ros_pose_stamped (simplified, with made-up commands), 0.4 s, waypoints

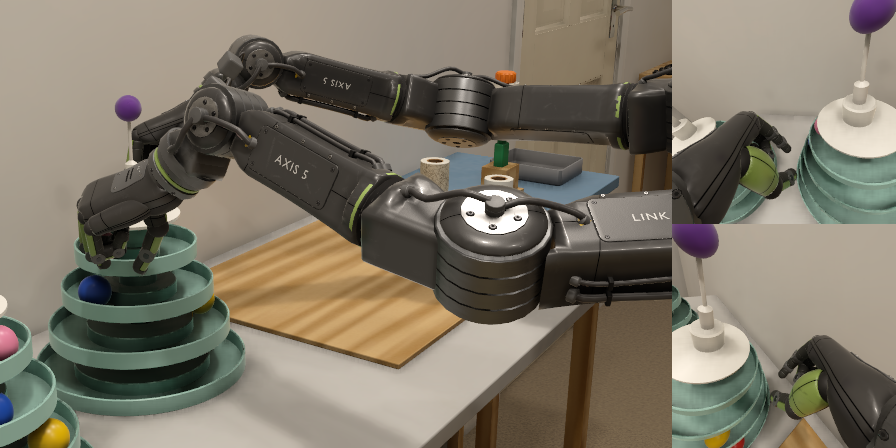R 730 -215 181, 11 33 -94, 99 0 12, 10, tips 15 28 124, 16 63 126, 6 44 72, -10 41 63, -22 40 57. L 720 9 179, 13 -33 -93, -99 -8 -11, 13, tips 13 -26 123, 18 -64 128, 6 -44 72, -10 -41 62, -22 -39 58. Base. Camera 462 1010 543, 3 -95 -30, -100 -3 1
right_pose: {position: {x: 0.7299, y: -0.2148, z: 0.1806}, orientation: {x: -0.691, y: -0.701, z: -0.160, w: 0.078}}
right_gripper: {position: 0.0103}
right_thumb: {thumb_x: 0.0148, thumb_y: 0.0279, thumb_z: 0.1243}
right_index: {index_x: 0.0155, index_y: 0.0629, index_z: 0.1257}
right_middle: {middle_x: 0.0064, middle_y: 0.0436, middle_z: 0.0720}
right_ring: {ring_x: -0.0098, ring_y: 0.0410, ring_z: 0.0626}
right_little: {little_x: -0.0217, little_y: 0.0395, little_z: 0.0570}
left_pose: {position: {x: 0.7196, y: 0.0090, z: 0.1794}, orientation: {x: 0.715, y: -0.675, z: 0.164, w: 0.079}}
left_gripper: {position: 0.0133}
left_thumb: {thumb_x: 0.0128, thumb_y: -0.0257, thumb_z: 0.1233}
left_index: {index_x: 0.0182, index_y: -0.0642, index_z: 0.1275}
left_middle: {middle_x: 0.0060, middle_y: -0.0438, middle_z: 0.0717}
left_ring: {ring_x: -0.0097, ring_y: -0.0412, ring_z: 0.0622}
left_little: {little_x: -0.0215, little_y: -0.0391, little_z: 0.0576}
base: {forward: 0.0000, left: 0.0000, turn_left: 0.000}

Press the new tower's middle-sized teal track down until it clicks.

right_pose: {position: {x: 0.6871, y: -0.2400, z: 0.2306}, orientation: {x: -0.694, y: -0.708, z: -0.127, w: 0.042}}
right_gripper: {position: 0.0249}
right_thumb: {thumb_x: 0.0151, thumb_y: 0.0189, thumb_z: 0.1240}
right_index: {index_x: 0.0149, index_y: 0.0737, index_z: 0.1259}
right_middle: {middle_x: 0.0064, middle_y: 0.0437, middle_z: 0.0737}
right_ring: {ring_x: -0.0098, ring_y: 0.0410, ring_z: 0.0651}
right_little: {little_x: -0.0215, little_y: 0.0396, little_z: 0.0583}
left_pose: {position: {x: 0.6752, y: 0.0323, z: 0.2287}, orientation: {x: 0.718, y: -0.683, z: 0.127, w: 0.041}}
left_gripper: {position: 0.0281}
left_thumb: {thumb_x: 0.0139, thumb_y: -0.0171, thumb_z: 0.1239}
left_index: {index_x: 0.0162, index_y: -0.0763, index_z: 0.1255}
left_middle: {middle_x: 0.0060, middle_y: -0.0439, middle_z: 0.0743}
left_ring: {ring_x: -0.0097, ring_y: -0.0411, ring_z: 0.0647}
left_little: {little_x: -0.0215, little_y: -0.0391, little_z: 0.0596}
base: {forward: 0.0000, left: 0.0001, turn_left: 0.000}
